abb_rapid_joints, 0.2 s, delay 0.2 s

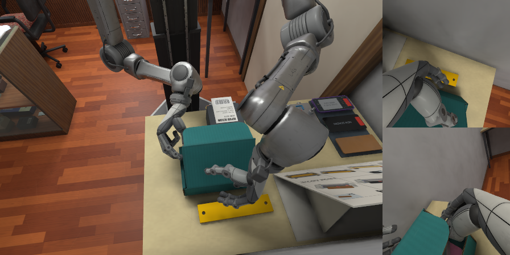R joints 4 7 -46 99 -51 -79 158, 566 -100 910, 84 25 -48, 18 -97 -19, 2, tips 17 42 134, 26 59 135, 7 60 135, -11 45 63. L joints 51 17 -45 74 59 -80 97, 685 -34 939, -37 -71 -60, -58 -33 74, 69, tips 12 -8 134, 25 -94 135, 7 -94 135, -11 -43 71. Torso joints 849. Base. Camera 810 -116 1423, -54 10 -84, 22 98 -2
T_ROB_R: MoveAbsJ [3.5,7.0,-46.3,98.7,-51.3,-79.1,157.7], vmax, fine, tool0;
T_ROB_R: g_MoveTo 1.8;
T_ROB_R: Set_thumb [17.2,42.0,133.8];
T_ROB_R: Set_index [25.8,59.5,135.2];
T_ROB_R: Set_middle [7.1,60.5,135.0];
T_ROB_R: Set_ring [-10.7,45.3,63.1];
T_ROB_L: MoveAbsJ [51.1,17.1,-44.5,74.2,59.0,-79.8,96.5], vmax, fine, tool0;
T_ROB_L: g_MoveTo 69.2;
T_ROB_L: Set_thumb [11.7,-8.4,134.0];
T_ROB_L: Set_index [25.4,-93.6,135.1];
T_ROB_L: Set_middle [6.9,-94.1,135.5];
T_ROB_L: Set_ring [-11.2,-43.1,71.0];
Set_torso [849.2];
Set_base [0.0,0.0,0.0];

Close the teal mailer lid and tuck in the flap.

T_ROB_R: MoveAbsJ [3.5,7.0,-46.4,98.6,-51.3,-79.0,157.8], vmax, fine, tool0;
T_ROB_R: g_MoveTo 0.0;
T_ROB_R: Set_thumb [16.7,45.1,132.8];
T_ROB_R: Set_index [25.3,57.4,134.5];
T_ROB_R: Set_middle [6.8,58.2,133.8];
T_ROB_R: Set_ring [-10.7,45.3,63.2];
T_ROB_L: MoveAbsJ [50.3,13.1,-46.5,69.5,59.0,-77.5,93.7], vmax, fine, tool0;
T_ROB_L: g_MoveTo 69.6;
T_ROB_L: Set_thumb [11.9,-8.8,134.0];
T_ROB_L: Set_index [25.4,-93.1,135.1];
T_ROB_L: Set_middle [6.9,-94.4,135.5];
T_ROB_L: Set_ring [-11.2,-43.7,70.7];
Set_base [0.0,0.1,0.0];
